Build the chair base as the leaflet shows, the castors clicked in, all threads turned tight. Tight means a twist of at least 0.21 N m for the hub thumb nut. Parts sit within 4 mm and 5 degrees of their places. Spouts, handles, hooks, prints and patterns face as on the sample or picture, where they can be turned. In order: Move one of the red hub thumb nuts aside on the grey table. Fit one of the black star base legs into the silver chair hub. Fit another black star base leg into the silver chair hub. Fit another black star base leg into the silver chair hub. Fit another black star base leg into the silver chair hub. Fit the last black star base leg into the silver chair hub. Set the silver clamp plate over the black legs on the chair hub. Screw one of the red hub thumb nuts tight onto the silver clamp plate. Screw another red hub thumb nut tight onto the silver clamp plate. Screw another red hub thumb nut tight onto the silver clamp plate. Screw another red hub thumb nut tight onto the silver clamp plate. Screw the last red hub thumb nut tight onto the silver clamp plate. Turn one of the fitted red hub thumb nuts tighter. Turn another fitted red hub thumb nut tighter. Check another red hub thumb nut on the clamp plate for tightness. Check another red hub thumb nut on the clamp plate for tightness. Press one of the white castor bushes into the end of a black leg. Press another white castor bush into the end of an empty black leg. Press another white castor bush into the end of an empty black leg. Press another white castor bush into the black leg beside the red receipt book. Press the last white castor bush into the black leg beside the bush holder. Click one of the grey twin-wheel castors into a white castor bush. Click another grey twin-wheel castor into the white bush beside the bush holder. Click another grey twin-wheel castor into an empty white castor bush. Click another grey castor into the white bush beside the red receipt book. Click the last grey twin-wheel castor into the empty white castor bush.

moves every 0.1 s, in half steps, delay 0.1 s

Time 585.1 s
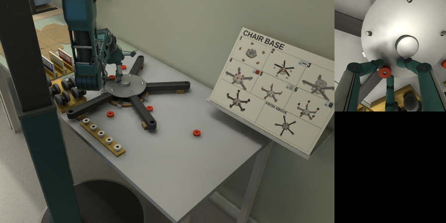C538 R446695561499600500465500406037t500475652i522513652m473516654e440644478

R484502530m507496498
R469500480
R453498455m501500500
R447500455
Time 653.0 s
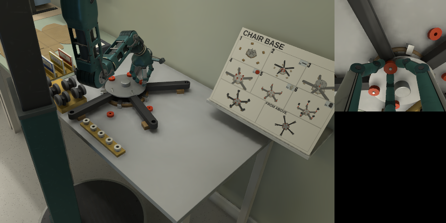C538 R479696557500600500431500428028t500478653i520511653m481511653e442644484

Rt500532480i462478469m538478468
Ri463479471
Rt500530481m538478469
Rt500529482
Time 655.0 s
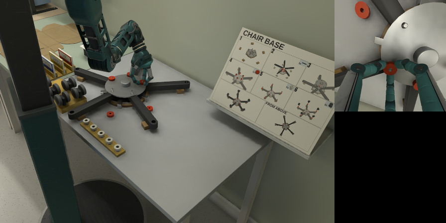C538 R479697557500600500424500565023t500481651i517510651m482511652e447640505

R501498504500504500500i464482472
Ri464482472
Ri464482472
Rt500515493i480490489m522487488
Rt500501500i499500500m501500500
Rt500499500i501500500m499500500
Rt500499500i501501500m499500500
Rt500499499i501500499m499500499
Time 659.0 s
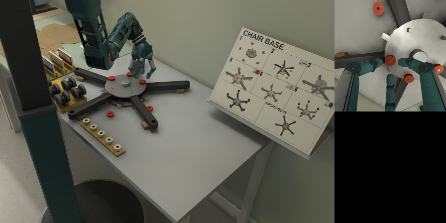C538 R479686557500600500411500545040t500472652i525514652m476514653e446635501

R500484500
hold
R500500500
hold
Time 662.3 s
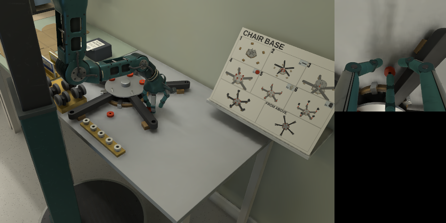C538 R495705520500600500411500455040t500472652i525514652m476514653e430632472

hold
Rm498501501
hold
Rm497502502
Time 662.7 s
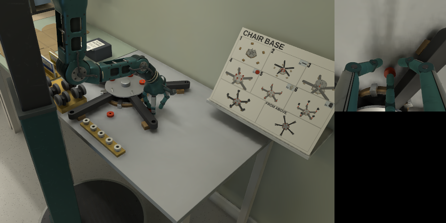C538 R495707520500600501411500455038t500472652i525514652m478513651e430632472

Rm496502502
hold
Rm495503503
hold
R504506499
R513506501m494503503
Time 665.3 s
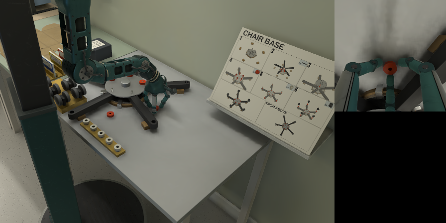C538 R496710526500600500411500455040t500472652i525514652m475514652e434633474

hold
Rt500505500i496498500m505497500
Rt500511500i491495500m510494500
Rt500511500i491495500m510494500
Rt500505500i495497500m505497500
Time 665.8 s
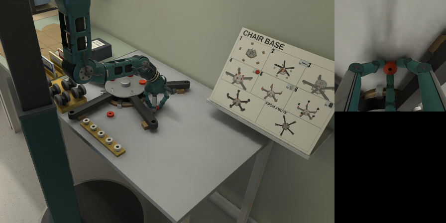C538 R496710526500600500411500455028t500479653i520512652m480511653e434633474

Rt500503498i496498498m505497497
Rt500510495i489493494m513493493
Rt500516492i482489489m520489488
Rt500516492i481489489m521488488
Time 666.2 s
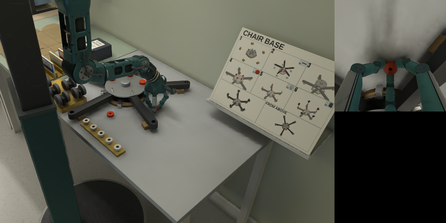C538 R496710526500600500411500455026t500480653i519511652m481511653e434633474

hold
hold
R500488500
R500474500m521488488
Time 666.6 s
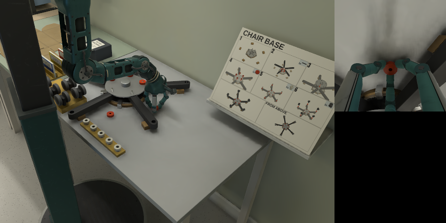C538 R496710526500600500411500455024t500481652i518510652m482511652e434633474

R500460500
R498448500
R496432501
R491418504
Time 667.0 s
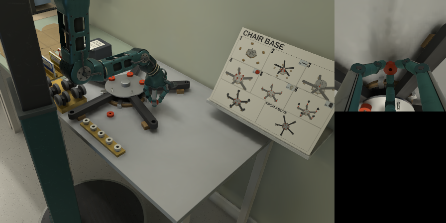C538 R495700526500600500411500455024t500481652i518510652m482511652e433633473

R472418512500494500500
R450428522500488502500
R428454528500484502500
R416478535502480502500
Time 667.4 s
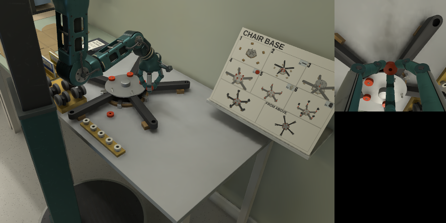C538 R488684529500600501413501450024t500481652i518510652m482511652e431632470

R415494533503478503500
R425502531503480503500
R450514522500486502500
R476520510500492502500
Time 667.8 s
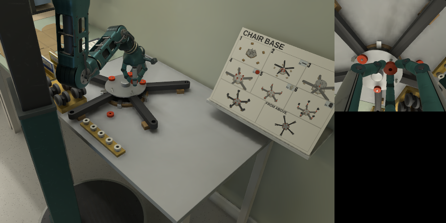C538 R471683536499600502422501438024t500481652i518510652m482511652e433631463

R493514504
R498506502
hold
R500500500
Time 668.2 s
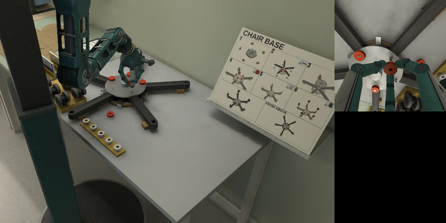C538 R469685537498600502423500436024t500481652i518510652m482511652e434631462

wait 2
R502512500
R502524500498500502500
R502530500i482491491
R502530500i482491490
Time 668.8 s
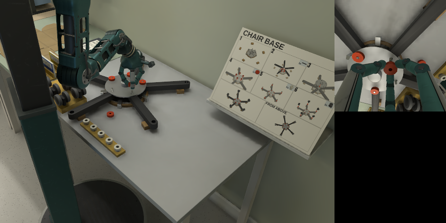C538 R469688537498600502423499436024t500481652i518510652m482511652e434631463

R500528500i482491490
R500522500i482491490m521487487
R500518500i482491491
R500514500i482491491m521487488
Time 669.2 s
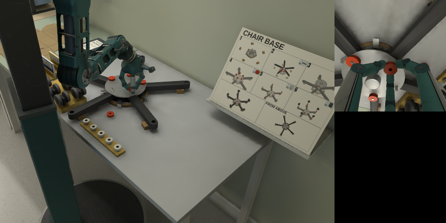C538 R470694537497600501423499436024t500481652i518510651m482511652e434631463

R500508500i482491491m521488488
R500504500i482491491
Ri482491490
Ri482491490
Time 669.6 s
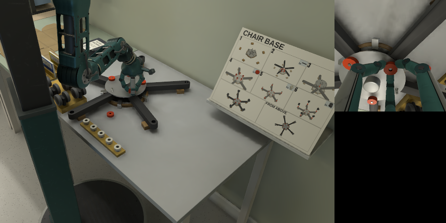C538 R469695537497600502423499436024t500481652i518510651m482511652e434631463

Rt500511495i486493493m516490491
Rt500504498i495498498m506497497
R500500500t500499500i501500500m499500500
Rt500499500i501501500
Rt500498500i501501500m499501500
Rt500498500i502501500m499501500
Rt500498500i502501500m498501500
hold
R503500503t500498500i500500501
R521498520499500496500t500498500
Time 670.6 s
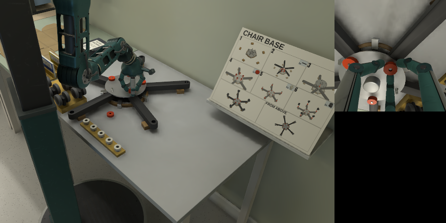C538 R469695536497600501423499436032t500477652i522512652m478513653e434631463

R534494531497500495500i500500501
R506494519
R465498500500500498500i500500499
R440502489
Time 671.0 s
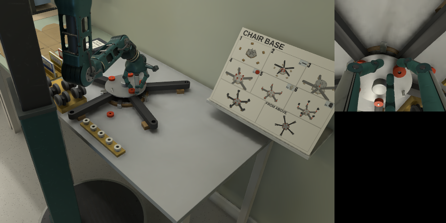C538 R473695541500600500423500436035t500475652i522513653m477513653e436632468

R436502490
R475500481i493496497
R519500467i496498499
R540502452i499499500
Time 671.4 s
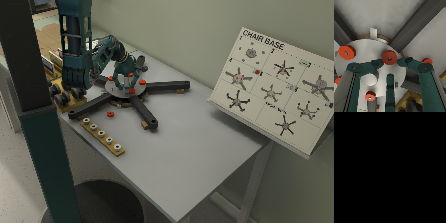C538 R463695538501600501423501436036t500474652i523513652m477513653e437631462

R539504446
R527502482t500506499
R519498531t500504499
R521500559t500501500
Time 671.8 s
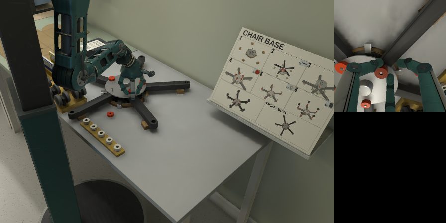C538 R471695531500600500423500436035t500474653i522513652m477513653e431630459

R525500564t500499500
R499502533m507496497
R463500500m505497498
R439498485m501499499
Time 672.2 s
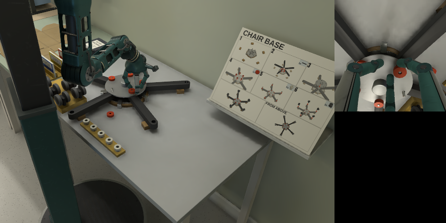C538 R473695541500600500423500436036t500474652i522513652m477513653e435632468

R433500486
R471500482i493496498m499500501
R518500469
R541502454i499500500
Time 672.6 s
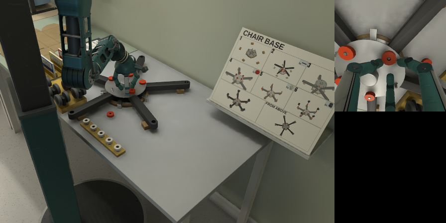C538 R463695537501600501423501436036t500473653i523513652m478513652e437631462

R541504446t500505499
R529502481t500507498
R519500529
R521500559t500500499
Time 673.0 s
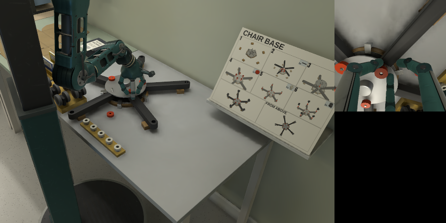C538 R471695531500600500423500436035t500474653i522513652m477513653e431630459

R525498566t500499500
R500500535m507496497
R463500500
R439500483m501499500
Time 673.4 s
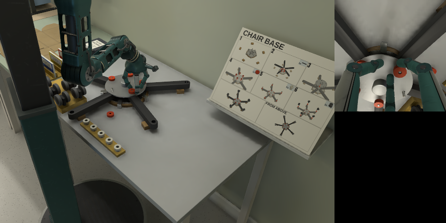C538 R473695541500600500423500436035t500475652i522513653m477513653e435632468

R433500486
R473500481i493496498
R518502469i497498499
R541502454i499500500
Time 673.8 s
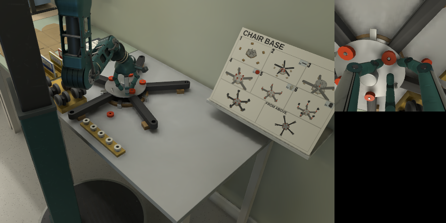C538 R463695537501600501423501436035t500474652i523513653m478513653e436631462

R541504446
R529502481t500507499
R519500529
R521498559t500501500
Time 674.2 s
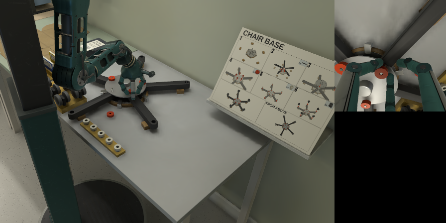C538 R471696531500600500423500436035t500474652i522513653m478513653e431630459

R525498566t500499500
R500502535m507496497
R463502500m505497498
R439498485m501499499
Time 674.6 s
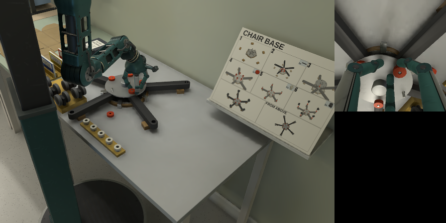C538 R473696541500600500423500436035t500475652i523513653m477513653e435632468

R435498486
R473498481i493496498
R518502469i497498499
R541504454
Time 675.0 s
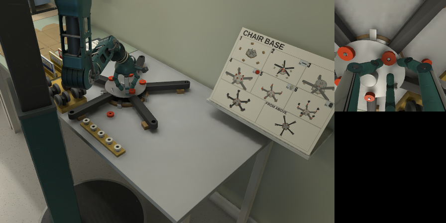C538 R463695537501600501423501436035t500473653i523513653m478513652e436631462

R541504446i501500500
R529502481t500507498
R519498529
R521498559t500501500
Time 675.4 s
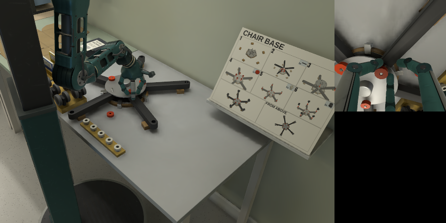C538 R471696531500600500423500436035t500474652i522513653m478513652e431630459

R526498568m503498500
R500502537t500499500m507496498
R463502500t500499500m505497499
R439500483m501499500
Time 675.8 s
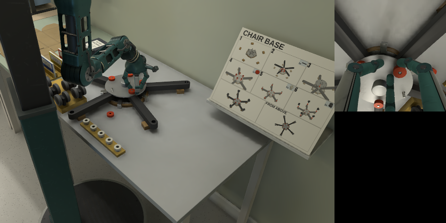C538 R473696541500600500423500436035t500475652i523513653m477513653e435632468

R435498486i495497499
R473498481i493496498
R517502474i497498499
R535504484
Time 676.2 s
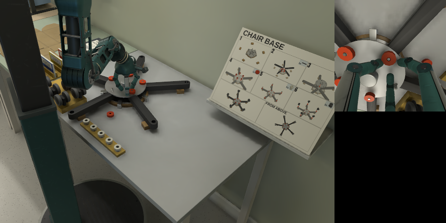C538 R463695537501600501423501436036t500473653i523513653m478513653e436631462

R532504495t500504499i501500500
R518500500t500504499
hold
hold
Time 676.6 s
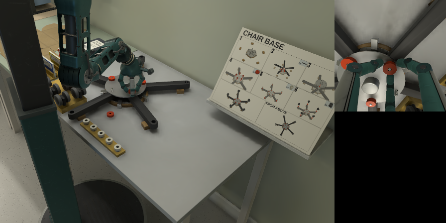C538 R469696536500600500423500436035t500474652i522513652m478513653e434631463

Rt500499500
hold
hold
R524498517
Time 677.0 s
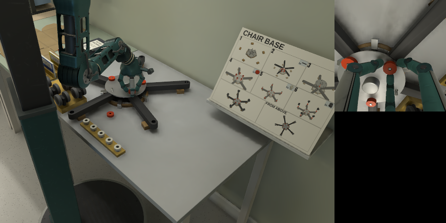C538 R469696536500600500423500436035t500474652i522513652m478513653e434631463

R538496534
R509496523
R465500500m502499499
R440502489
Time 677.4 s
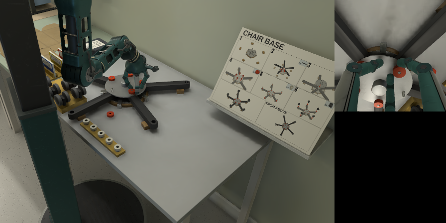C538 R473695541500600500423500436036t500474652i522513652m477513653e435632468

R438500489
R475500481i493496498
R517500465
R539502452t500501500i499499500
